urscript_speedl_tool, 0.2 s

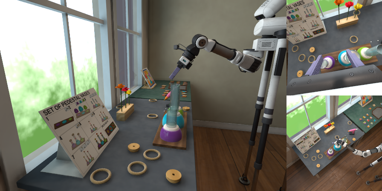R 166 136 941, -55 81 17, 29 0 96, 75. Base. Camera 1255, 0 26 97, 100 0 0

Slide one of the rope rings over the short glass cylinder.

speedl(in_tool([0.000, 0.000, 0.000, 0.00, 0.00, 0.00]), a=5)
rq_move(81)
set_base([0.008, 0.166, 0.00])
